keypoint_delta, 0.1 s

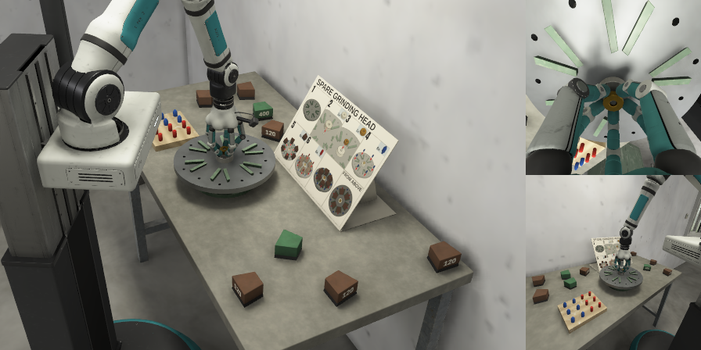R -97 970 1484, 0 100 0, -98 0 -18, 25, tips 0 -21 146, 19 -7 146, 13 16 146, -12 17 146, -20 -6 146. Base. Camera 1082, 1 58 81, 100 -2 0

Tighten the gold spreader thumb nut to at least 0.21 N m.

R500500500484499484516499517t500506496i489504495m492493494r506490495l510502496 B500500500
